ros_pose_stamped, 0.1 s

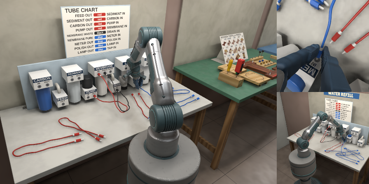R 676 -136 48, 24 -27 -93, -25 91 -33, 11. Base. Camera -626 431 796, 80 -35 -49, -37 -93 6
pose: {position: {x: 0.6757, y: -0.1363, z: 0.0485}, orientation: {x: -0.144, y: 0.973, z: -0.153, w: 0.099}}
gripper: {position: 0.0113}
base: {forward: 0.0000, left: 0.0000, turn_left: 0.000}

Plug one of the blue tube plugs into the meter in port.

pose: {position: {x: 0.6826, y: -0.1350, z: 0.0503}, orientation: {x: -0.144, y: 0.973, z: -0.153, w: 0.100}}
gripper: {position: 0.0081}
base: {forward: 0.0002, left: 0.0000, turn_left: 0.000}
